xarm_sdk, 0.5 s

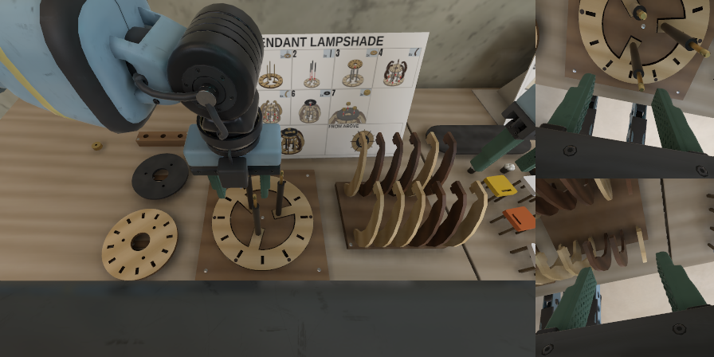R 391 -357 249, 0 1 -100, 0 -100 -1, 60. L 367 39 208, -1 0 -100, 0 -100 0, 57. Base. Head 0 57. Camera 178 -1 532, 54 0 -84, 0 -100 0
right.set_servo_cartesian([390.8, -357.5, 248.6, -179.7, -0.1, -0.1])
right.set_gripper_position(464)
left.set_servo_cartesian([367.0, 38.7, 208.4, 179.7, 0.5, 0.3])
left.set_gripper_position(440)
base.move(0.0, 0.0, 0.0)
head.move(0.0, 57.0)

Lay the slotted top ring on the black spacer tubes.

right.set_servo_cartesian([390.8, -356.7, 248.9, -179.7, -0.1, -0.1])
left.set_servo_cartesian([358.4, 163.9, 171.8, 180.1, 0.3, -2.1])
left.set_gripper_position(624)
base.move(0.1, 0.0, 0.0)
